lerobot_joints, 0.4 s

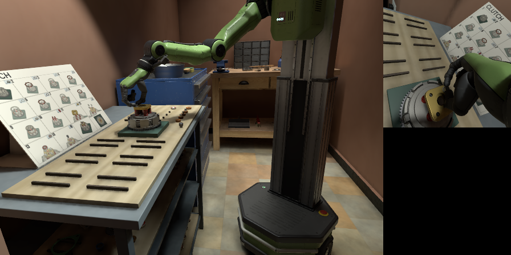R joints 51 6 47 -62 6, 739 -231 930, 0 0 -100, 99 -17 0, 0, tips 12 35 107, 23 53 108, 6 43 73, -10 40 65. Torso joints 761. Base. Camera 1144 554 1121, -62 -72 -31, -75 66 -5
{"j1.pos": 50.7, "j2.pos": 6.1, "j3.pos": 47.4, "j4.pos": -61.6, "j5.pos": 6.4, "grip.pos": 0, "thumb_x.pos": 11.7, "thumb_y.pos": 35.1, "thumb_z.pos": 106.9, "index_x.pos": 22.6, "index_y.pos": 53.4, "index_z.pos": 108.2, "middle_x.pos": 6.1, "middle_y.pos": 43.2, "middle_z.pos": 72.9, "ring_x.pos": -10.1, "ring_y.pos": 40.2, "ring_z.pos": 64.8, "t1.pos": 761.5, "forward.pos": 0.0, "left.pos": 0.0, "turn_left.pos": 0.0}

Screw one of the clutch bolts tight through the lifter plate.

{"j1.pos": 50.8, "j2.pos": 6.0, "j3.pos": 47.0, "j4.pos": -61.4, "j5.pos": 6.4, "grip.pos": 0, "thumb_x.pos": 19.7, "thumb_y.pos": 42.8, "thumb_z.pos": 101.9, "index_x.pos": 21.1, "index_y.pos": 45.9, "index_z.pos": 103.6, "middle_x.pos": 6.1, "middle_y.pos": 43.2, "middle_z.pos": 73.9, "ring_x.pos": -10.1, "ring_y.pos": 40.3, "ring_z.pos": 64.7, "t1.pos": 761.4, "forward.pos": 0.0, "left.pos": 0.0, "turn_left.pos": 0.0}
